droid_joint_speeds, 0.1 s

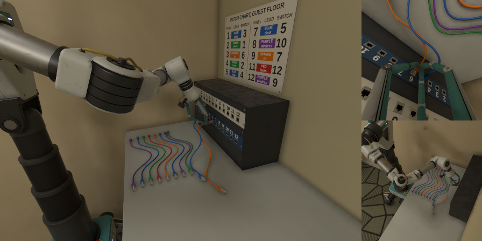R joints 62 19 -83 88 41 -74 -27, 690 15 918, 42 7 -91, -16 99 0, 1, tips 0 -14 199, 3 0 199, -3 1 200. Torso joints 482. Base. Camera 395 -685 1262, 22 89 -40, 96 -27 -6

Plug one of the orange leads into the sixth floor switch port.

[0.03, -0.03, 0.02, -0.03, 0.03, -0.02, -0.02, 0.75, 0.000, 0.020, -0.010, -0.030, -0.011, -0.020, 0.021, -0.011, -0.020, 0.000, 0.000, 0.000, 0.00]
